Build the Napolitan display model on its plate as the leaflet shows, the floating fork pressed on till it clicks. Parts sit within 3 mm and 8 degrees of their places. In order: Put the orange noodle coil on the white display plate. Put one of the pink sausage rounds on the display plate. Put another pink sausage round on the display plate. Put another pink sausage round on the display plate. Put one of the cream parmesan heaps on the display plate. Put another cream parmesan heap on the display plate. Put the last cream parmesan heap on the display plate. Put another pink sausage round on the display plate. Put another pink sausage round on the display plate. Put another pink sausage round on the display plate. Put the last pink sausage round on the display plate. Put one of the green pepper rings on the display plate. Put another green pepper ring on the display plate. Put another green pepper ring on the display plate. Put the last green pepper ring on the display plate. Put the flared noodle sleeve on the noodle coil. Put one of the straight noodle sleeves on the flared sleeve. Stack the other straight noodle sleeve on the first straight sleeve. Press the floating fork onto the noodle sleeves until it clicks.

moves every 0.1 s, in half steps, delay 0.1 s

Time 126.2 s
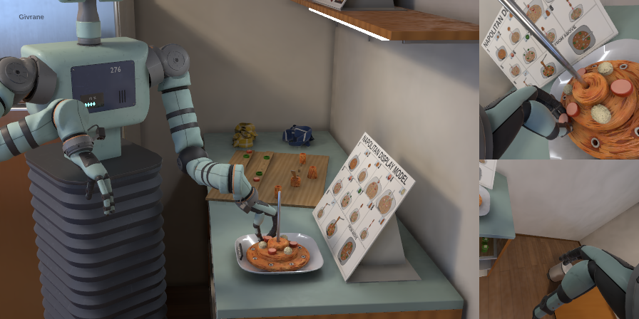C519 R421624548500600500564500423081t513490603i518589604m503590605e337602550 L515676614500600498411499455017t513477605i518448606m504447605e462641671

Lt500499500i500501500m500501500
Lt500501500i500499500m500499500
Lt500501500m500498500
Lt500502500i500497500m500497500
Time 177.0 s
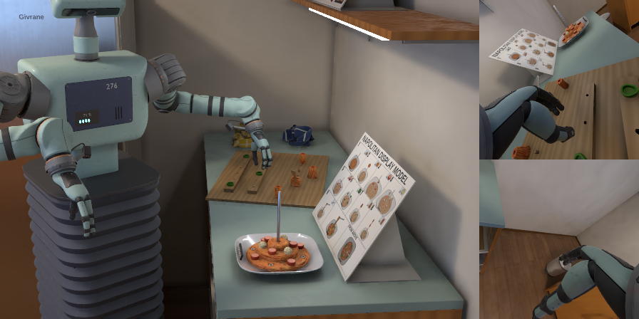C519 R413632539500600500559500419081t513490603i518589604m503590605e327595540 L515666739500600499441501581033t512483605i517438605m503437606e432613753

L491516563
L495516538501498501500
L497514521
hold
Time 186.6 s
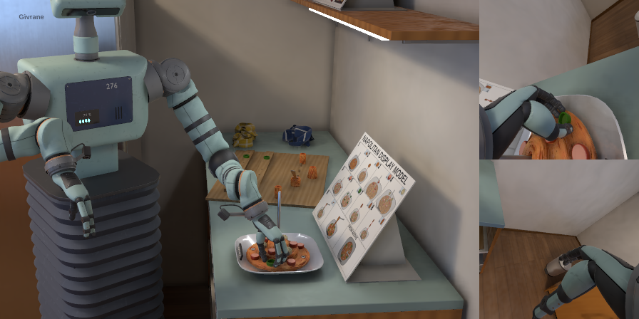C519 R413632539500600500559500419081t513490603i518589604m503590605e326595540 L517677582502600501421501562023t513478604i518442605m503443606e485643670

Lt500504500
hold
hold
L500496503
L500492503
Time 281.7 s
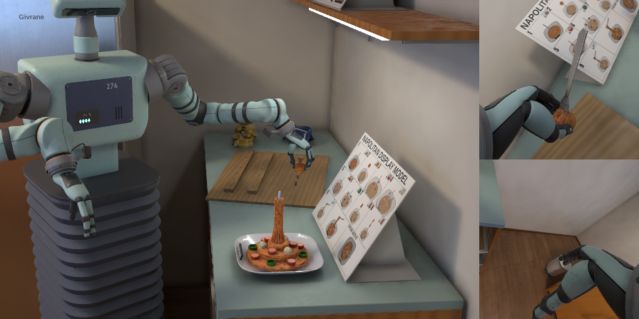C519 R413632539500600500559500419081t513490603i518589604m503590605e327595540 L546656704500600501404500526022t512478604i517443605m502445605e459622746

L493458404499496501500
L490458404499496499500e557502474
L486458403499496499500e562502468
L482458405499496501500e569492466
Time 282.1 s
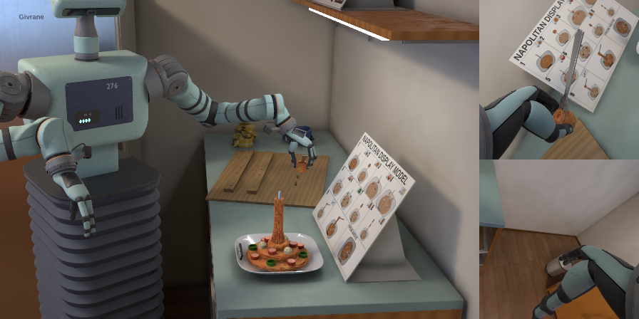C519 R413632539500600500559500419081t513490603i518589604m503590605e327595540 L545647682500600500403500524022t513478604i515443605m501445605e471622741

L480460406499494501500e572486463
L476458405500494500500e576482453
L472460406499494501500
L471460408499494501500t503464483
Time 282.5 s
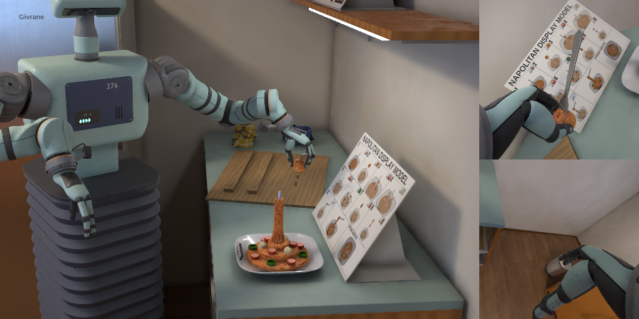C519 R413632539500600500559500419081t513490603i518589604m503590605e327595540 L540639661500600501402500519022t513478604i515443605m501445605e487619732

L468460408499492501500
L465462408497492500500
L464464407497492500500e570460412
L464466407499492501500e564460401
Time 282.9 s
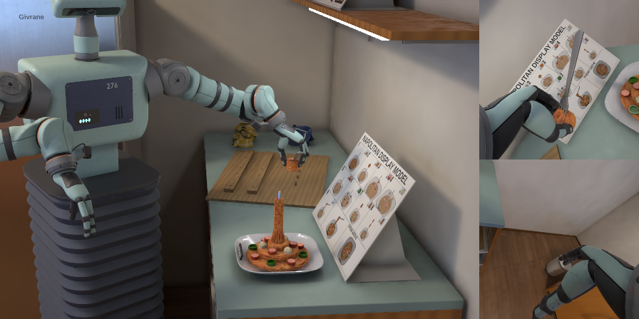C519 R413632539500600500559500419081t513490603i518589604m503590605e327595540 L533632640500600500401500513022t513478604i515443605m501445605e505611717

L466470404499492501500e557450397
L470474402499492501500t502464483e549438396
L478484403499492501500e537442398
L483492409497494503500e523454404
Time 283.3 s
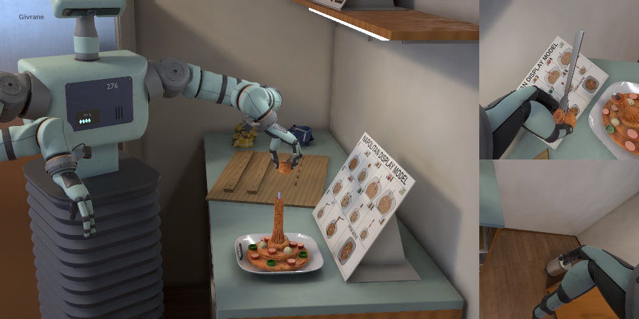C519 R413632539500600500559500419081t513490603i518589604m503590605e327595540 L527626619501600501400501506022t512478604i515443605m501445605e518599694

L488498421496496502500e509474419
L492504438496496502500
L495504458
L496504475499500501500e499502472
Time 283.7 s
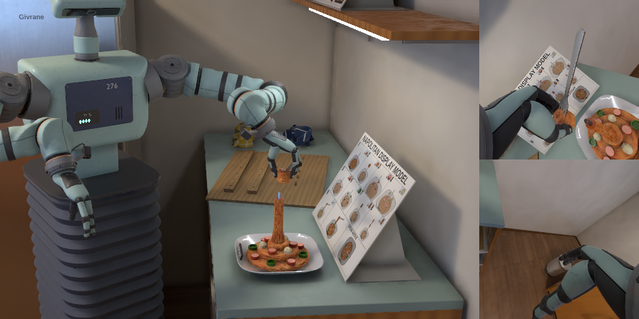C519 R413632539500600500559500419081t513490603i518589604m503590605e326595540 L525627603500600501400500502022t511478604i515443605m501444605e521592676

L497500489
hold
hold
L499498501
Lt502464483i501527488
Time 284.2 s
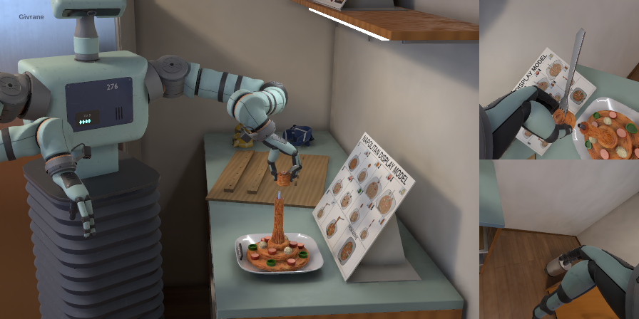C519 R413632539500600500559500419081t513490603i518589604m503590605e326595540 L525628600500600500400500502022t511478604i515443605m501444605e520592673

hold
hold
Lt505468486i498523491
Lt508475491i497517494m502512496
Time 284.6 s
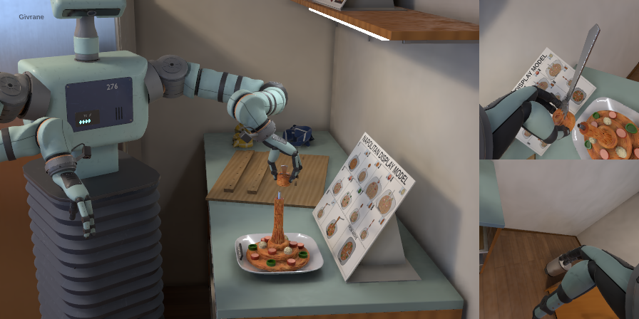C519 R413632539500600500559500419081t513490603i518589604m503590605e326595540 L525628600500600500400500502020t504477603i521446605m502443605e520592673

Lt510475492i495514495
Lt512475491
Lt512474491i495515494
hold
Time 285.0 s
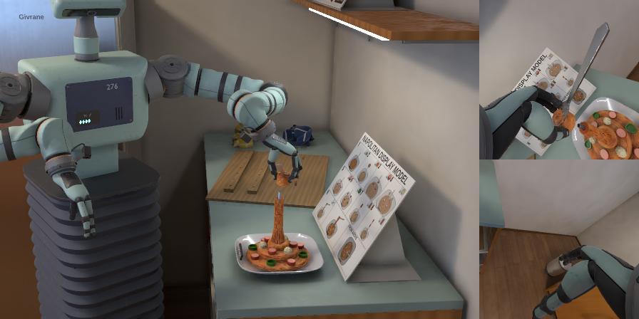C519 R413632539500600500559500419081t513490603i518589604m503590605e326595540 L525628600500600500400500503022t506479603i520445605m504443605e520592673

hold
L499498504t506473490i498518493m500509496
hold
hold
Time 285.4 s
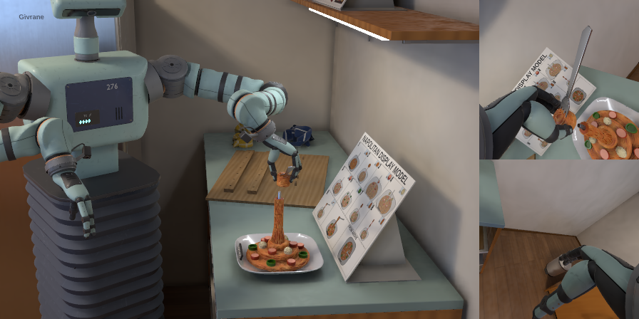C519 R413632539500600500559500419081t513490603i518589604m503590605e326595540 L525628600500600500400500502022t512479604i518444605m503445605e520592673

hold
hold
hold
hold
L493500499497502500500
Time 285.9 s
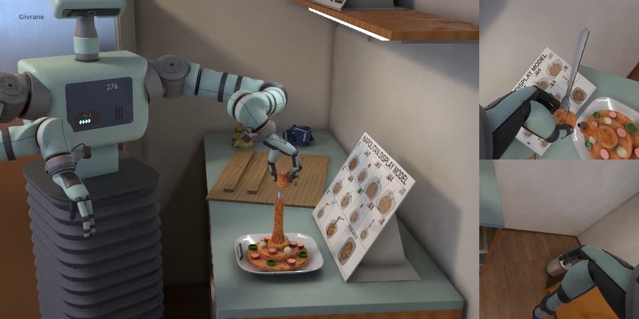C519 R413632539500600500559500419081t513490603i518589604m503590605e326595540 L525628600500600500400500502022t513479604i517443605m502445605e520592673

L488504495494506500500
L487506493493508502500
L488506495494508500500
L493508499
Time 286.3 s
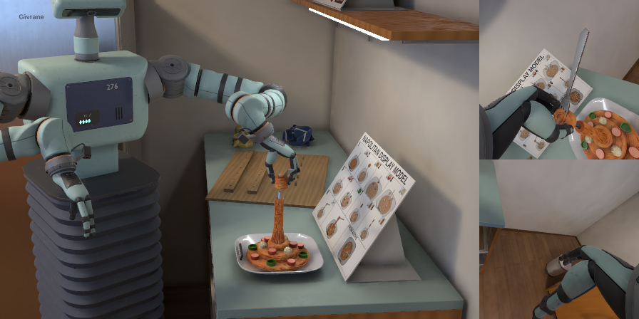C519 R413632539500600500559500419081t513490603i518589604m503590605e326595540 L523629599499600497400499506022t513479604i517443605m502445605e520595674

L496512502499502501500
L499510501499500501500t502473490i500520493m502508497
L499506501
hold
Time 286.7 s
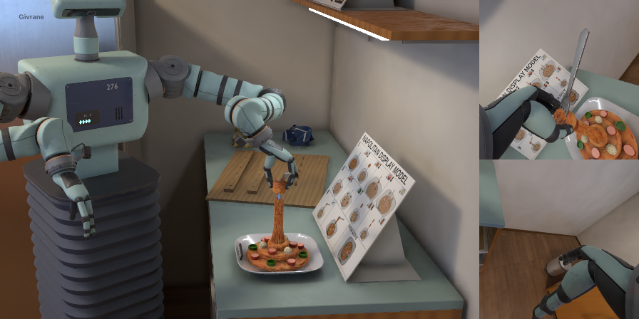C519 R413632539500600500559500419081t513490603i518589604m503590605e326595540 L523632599499600496400499508022t513479604i518443605m502445605e519597675

L497500503
hold
hold
L499502501
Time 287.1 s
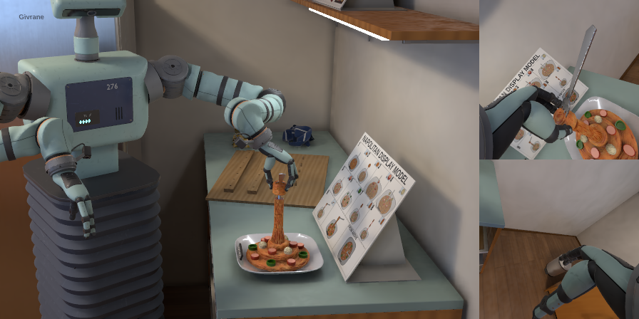C519 R413632539500600500559500419081t513490603i518589604m503590605e326595540 L523633599499600496400499508022t511479604i521444605m503444605e519598675

L499510501
L499512501
L499512501t505473490i496519492
L499512501
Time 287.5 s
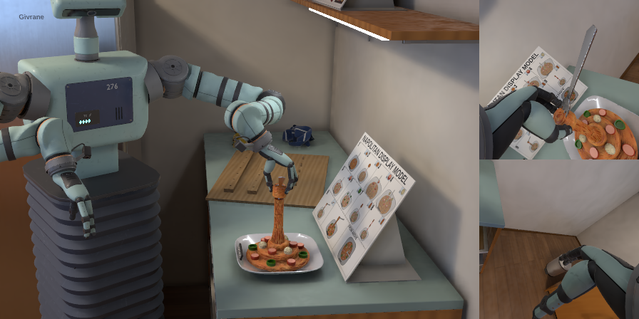C519 R413632539500600500559500419081t513490603i518589604m503590605e326595540 L523635599499600496400499508022t511479604i521444605m503444605e519599675

L499510501
L499514501t507469488i498521491m501510496
L499520501t508466485i499524490m501512495
L499524501t509463483i499526489m501513495
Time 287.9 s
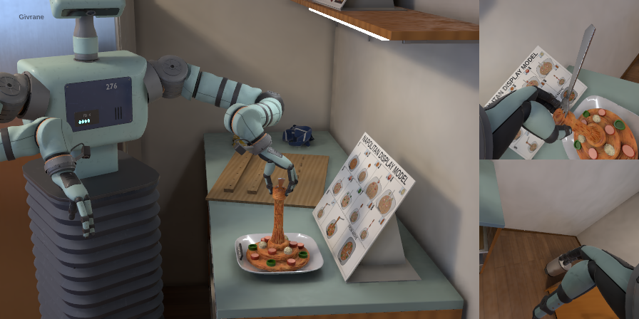C519 R412632539500600500559500419081t513490603i518589604m503590605e326595540 L523636598499600495400500508022t510479604i517444605m503444604e519600675

L499528504t507463482i500525489
L497526503i502525490
hold
hold
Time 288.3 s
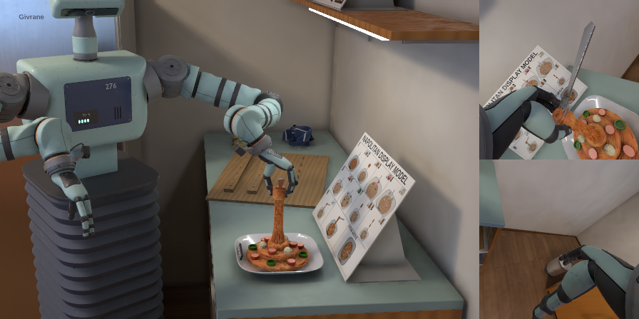C519 R412632539500600500559500419081t513490603i518589604m503590605e327595540 L523637599500600495400500508021t510478604i520444605m504444604e518601675

hold
L499514499
L499504499
L499500499
